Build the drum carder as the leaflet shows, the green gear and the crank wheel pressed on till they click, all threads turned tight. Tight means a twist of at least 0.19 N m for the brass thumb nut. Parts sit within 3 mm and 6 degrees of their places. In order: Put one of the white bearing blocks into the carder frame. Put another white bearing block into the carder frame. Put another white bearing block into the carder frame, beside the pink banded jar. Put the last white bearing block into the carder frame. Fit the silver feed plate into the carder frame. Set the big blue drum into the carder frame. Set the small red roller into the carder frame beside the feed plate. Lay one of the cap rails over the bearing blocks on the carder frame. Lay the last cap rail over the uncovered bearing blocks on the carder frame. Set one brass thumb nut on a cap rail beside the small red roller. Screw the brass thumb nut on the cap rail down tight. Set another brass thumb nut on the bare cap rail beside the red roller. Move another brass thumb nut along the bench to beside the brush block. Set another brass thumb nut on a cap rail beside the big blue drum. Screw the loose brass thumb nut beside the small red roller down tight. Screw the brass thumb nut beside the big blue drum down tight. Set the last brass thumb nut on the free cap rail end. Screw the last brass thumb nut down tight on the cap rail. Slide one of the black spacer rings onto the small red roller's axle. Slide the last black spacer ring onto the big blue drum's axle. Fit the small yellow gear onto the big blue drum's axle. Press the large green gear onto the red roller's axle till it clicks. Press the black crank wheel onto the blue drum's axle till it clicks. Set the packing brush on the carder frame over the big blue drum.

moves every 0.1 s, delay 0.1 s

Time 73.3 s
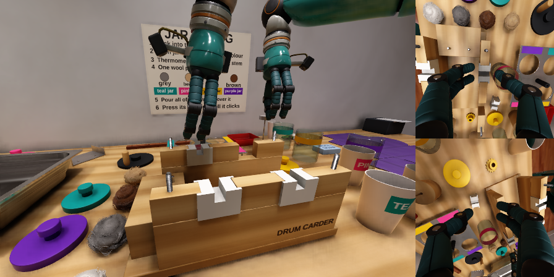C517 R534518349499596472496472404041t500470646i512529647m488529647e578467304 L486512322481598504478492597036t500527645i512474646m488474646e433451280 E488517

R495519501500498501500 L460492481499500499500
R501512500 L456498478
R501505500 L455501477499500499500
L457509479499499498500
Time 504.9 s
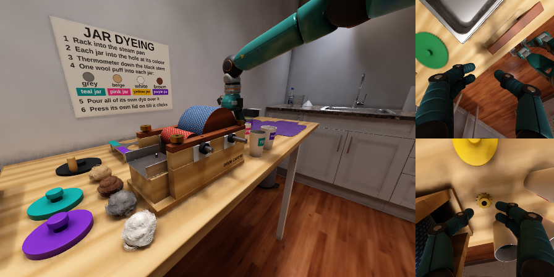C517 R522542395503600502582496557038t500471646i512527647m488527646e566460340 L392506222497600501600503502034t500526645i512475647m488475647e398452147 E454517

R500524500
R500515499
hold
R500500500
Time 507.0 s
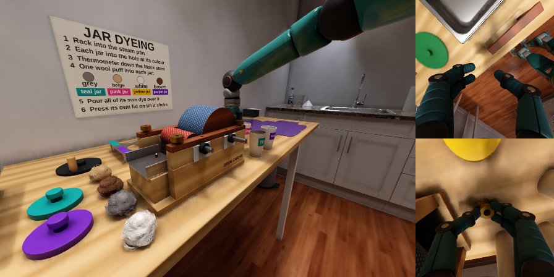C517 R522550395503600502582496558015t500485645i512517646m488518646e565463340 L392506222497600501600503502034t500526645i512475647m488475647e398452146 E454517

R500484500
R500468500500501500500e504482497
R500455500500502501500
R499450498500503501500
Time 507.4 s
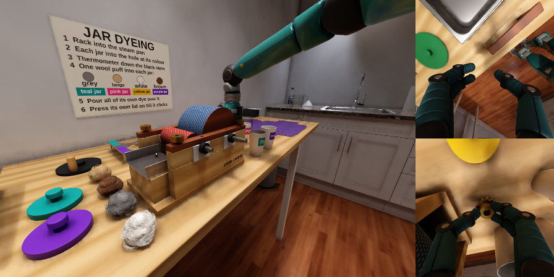C517 R522541395503600502582496557015t500485645i512517646m488518646e567457339 L392506222497600501600503502034t500526645i512475647m488475647e397452146 E454517

R497447496501505502500
R493448493501507503500
R488451490501509505500
R484454486501511506500
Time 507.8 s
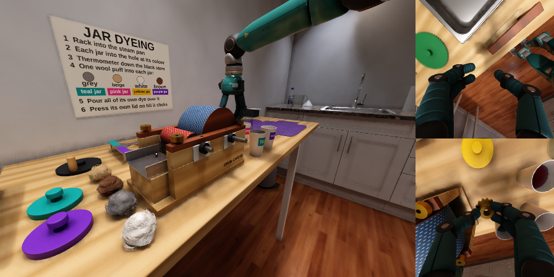C517 R520518393499600504587499549015t500485645i512517646m488518646e572449336 L392506222497600501600503502034t500526645i512475647m488475647e397452146 E454517

R479461481501513507500
R473468477501516508500
R468476474501518509500e505488494
R464483471501519511500e503488495
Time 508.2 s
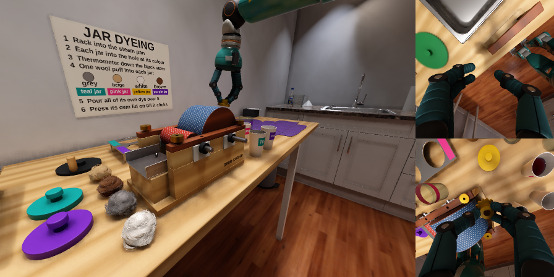C517 R507501383487599508596510527015t500485645i512517646m488518646e575443334 L392506222497600501600503502034t500526645i512475647m488475647e397452146 E454517

R461489468500521512500
R459494466499522513500
R458495466498522514500
R461496468497521513500
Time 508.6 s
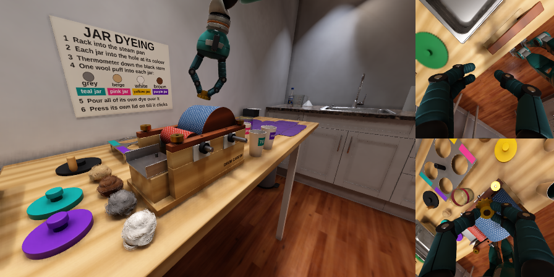C517 R492498371474596514597526500015t500485645i512517646m488518646e575440332 L392506222497600501600503502034t500526645i512475647m488475647e397451146 E454517

R476498479498513509500
R491500493499505504500
R500500500
R501500501
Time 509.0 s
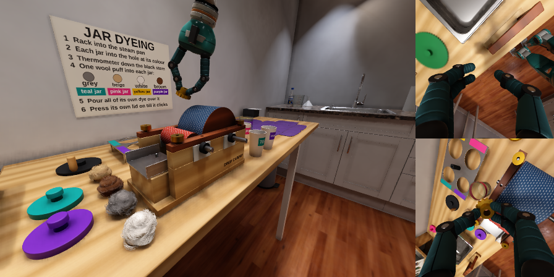C517 R483497364467593517592536484015t500485645i512517646m488518646e574440333 L392506222497600501600503502034t500526645i512475647m488475647e398451147 E454517

hold
hold
B498501496
B493504483
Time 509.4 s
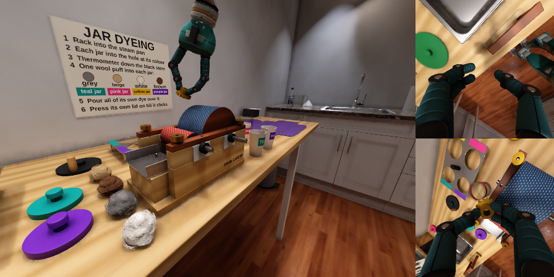C517 R483497364467593517592536484015t500485645i512517646m488518646e574440332 L392506222497600501600503502034t500526645i512475647m488475647e398451146 E454517

B486507465
B479511449
B475513439
B474514436
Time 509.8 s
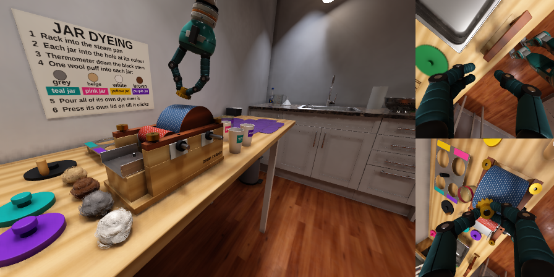C517 R483497364467593517592536484015t500485645i512517646m488518646e574440332 L392505222497600501600503502034t500526645i512475647m488475647e397451146 E454517

B475514440
B479512448
B485508462
Rt500513495i500487495 B492504480
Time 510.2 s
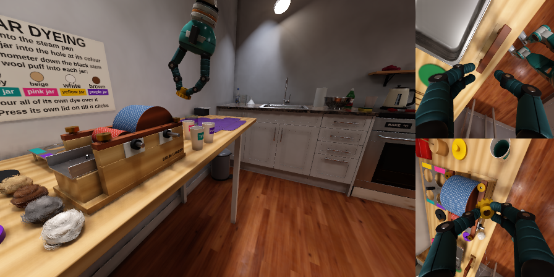C517 R483497364466593517592536484015t500485645i512517646m488518646e574440333 L392506222497600501600503502034t500526645i512475647m488475647e397452147 E454517

R499502502500500499500
hold
hold
hold
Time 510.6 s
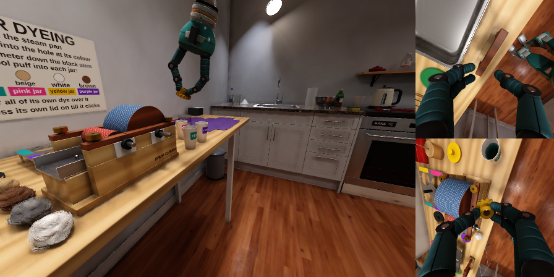C517 R483497364467593517592535484015t500485645i512517646m488517646e574440332 L392506222497600501600503502034t500526645i512475647m488475647e398451146 E454517

hold
hold
hold
hold
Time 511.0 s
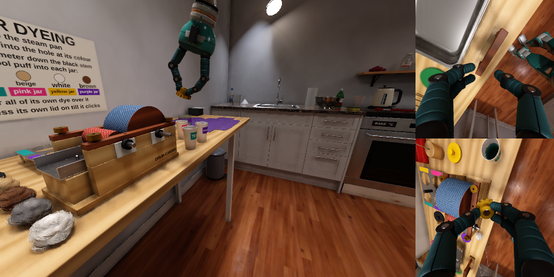C517 R483497364467593517592535484015t500485645i512517646m488517646e574440333 L392506222497600501600503502034t500526645i512475647m488475647e397451146 E454517

E510500
E535500
E565500
E586500
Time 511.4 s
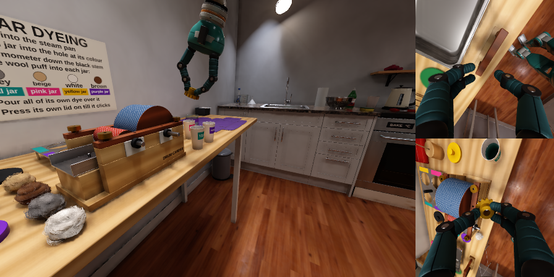C517 R504497365470593522588535469015t500485645i512517646m488517646e589440319 L391506239497600502599503486034t500526645i512475647m488475647e385451164 E464517

E586500
E563500
hold
hold
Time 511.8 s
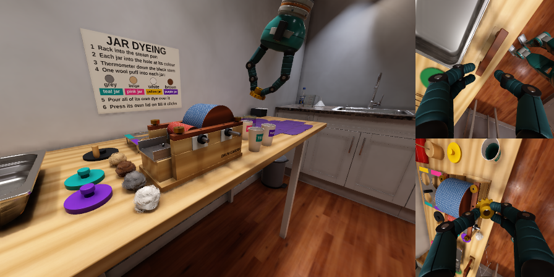C517 R537497359477593529578535448015t500485645i512517646m488517646e608440293 L396506266498600502592503461034t500526645i512475647m488475647e371451194 E478517

hold
hold
hold
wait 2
Re501504501
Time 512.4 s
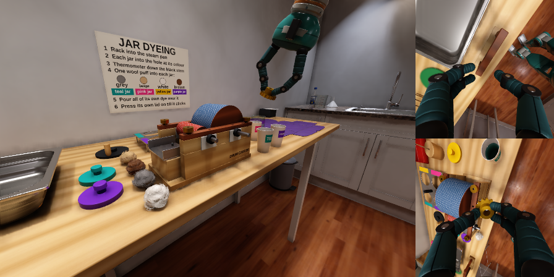C517 R539497358477593529577535447015t500485645i512517646m488517646e609440291 L397506267498600502592503460034t500526645i512475647m488475647e370451196 E479517

Re503509502
Re503514504
R500500500e504516504
Re503515504
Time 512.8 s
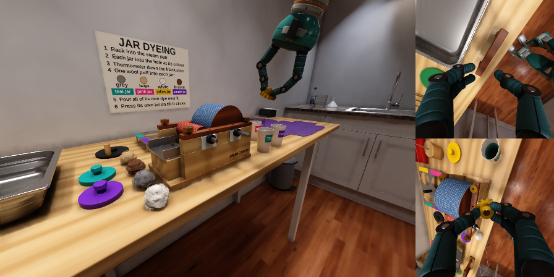C517 R539497358477593529577536447015t500485645i512517646m488517646e610445292 L397505267498600503592503460034t500526645i512475647m488475647e370451196 E479517

Re502516505
Re502515504
Re501515504
Re500516505
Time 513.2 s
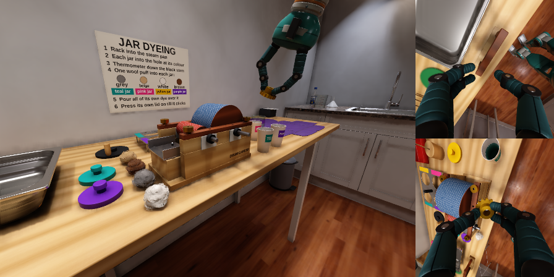C517 R539497358477593529577535447015t500485645i512517646m488517646e611452294 L397505267498600503592503460034t500526645i512475647m488475647e370451196 E479517

Re500518505
R500500500e499519506
Re499519505
Re497519506
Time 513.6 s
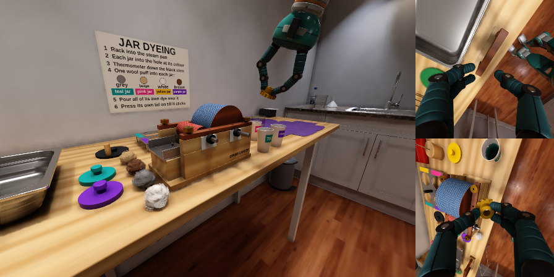C517 R539497358477593529577535447015t500485645i512517646m488517646e611460297 L397506267498600502592503460034t500526645i512475647m488475647e370451196 E479517

Re497521506
Re495523507
Re494524507
R500499500501500499500e492524507
